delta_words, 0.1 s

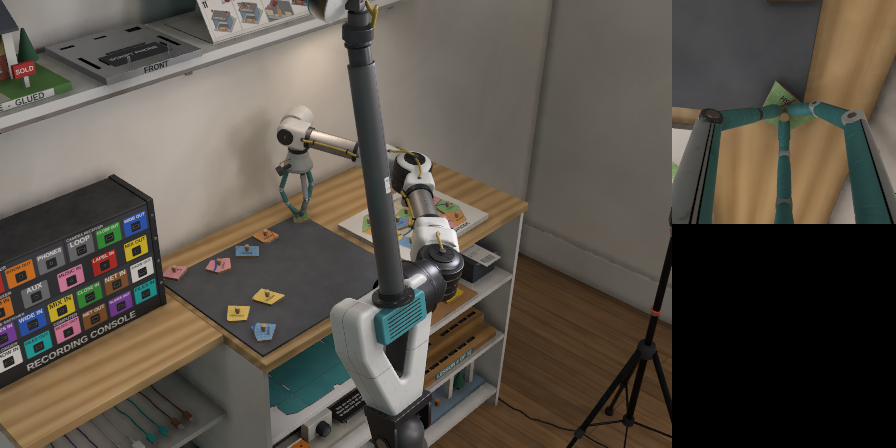R -106 1300 2154, 0 100 0, -37 0 93, 8, tips 0 -9 199, 9 5 199, -10 6 199. Base. Camera 1332, 0 53 85, 100 0 0

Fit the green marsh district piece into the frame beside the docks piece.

R right 1 up 2 tipaway 0 close 8t500508497i490495496m510493496 B500500500
